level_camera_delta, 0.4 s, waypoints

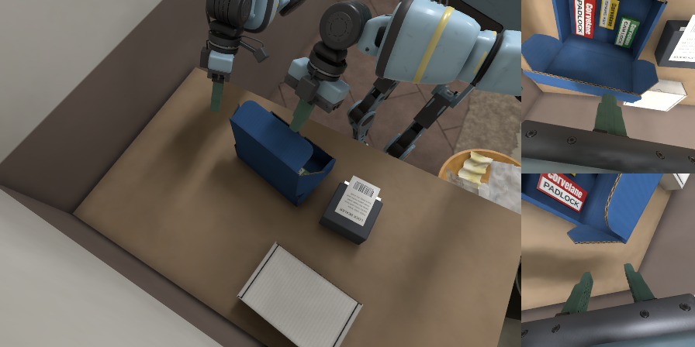R -133 582 441, -25 85 -45, 4 -46 -89, 50. L 51 542 343, -35 86 -36, 73 1 -69, 0. Base. Camera 818, -4 92 39, 100 5 0

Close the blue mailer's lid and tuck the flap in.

R517520472 L508500475513480510547 B500500500
